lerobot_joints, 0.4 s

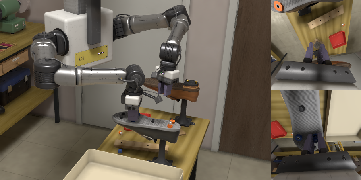R joints 93 38 -93 91 92 -88 19, 575 -197 220, 0 0 -100, 56 -83 0, 15. L joints 110 10 -112 78 116 -73 -29, 575 -10 271, 0 -9 -100, -100 0 0, 18. Torso joints 307. Base. Camera 1585 -1257 1004, -63 66 -42, 72 70 3
{"right_j1.pos": 93.3, "right_j2.pos": 37.8, "right_j3.pos": -93.5, "right_j4.pos": 91.2, "right_j5.pos": 92.4, "right_j6.pos": -88.3, "right_j7.pos": 19.5, "right_grip.pos": 16, "left_j1.pos": 110.1, "left_j2.pos": 10.2, "left_j3.pos": -112.0, "left_j4.pos": 78.2, "left_j5.pos": 116.0, "left_j6.pos": -72.8, "left_j7.pos": -29.1, "left_grip.pos": 19, "t1.pos": 306.6, "forward.pos": 0.0, "left.pos": 0.0, "turn_left.pos": 0.0}

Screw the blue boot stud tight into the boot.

{"right_j1.pos": 93.5, "right_j2.pos": 37.8, "right_j3.pos": -94.1, "right_j4.pos": 91.3, "right_j5.pos": 92.5, "right_j6.pos": -88.0, "right_j7.pos": 71.3, "right_grip.pos": 0, "left_j1.pos": 109.9, "left_j2.pos": 10.2, "left_j3.pos": -112.1, "left_j4.pos": 78.3, "left_j5.pos": 115.8, "left_j6.pos": -72.5, "left_j7.pos": -29.0, "left_grip.pos": 19, "t1.pos": 309.2, "forward.pos": 0.1, "left.pos": 0.1, "turn_left.pos": 0.0}
